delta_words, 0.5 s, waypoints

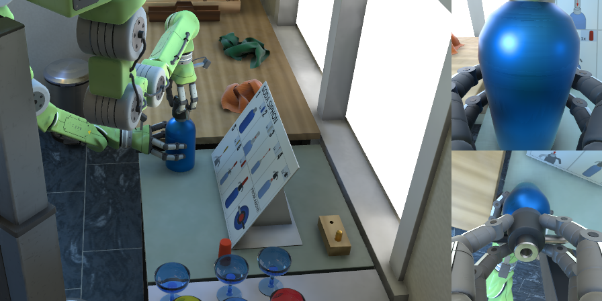R -77 1039 1660, 0 100 0, 48 0 -88, 27, tips 19 -22 145, 18 22 145, -18 22 145, -18 -22 145. L -76 1170 1662, 99 9 11, 11 0 -99, 84, tips 18 51 147, 18 -49 146, -18 -50 146, -18 51 146. Base. Camera 1997, 3 58 81, 100 -5 0

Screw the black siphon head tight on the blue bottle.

R right 1 cw 64 close 15t499518493i500473488m500472488r500527488 L right 0 tipaway 0 close 15t500479499i500536494m500537494r500461494 B500500500
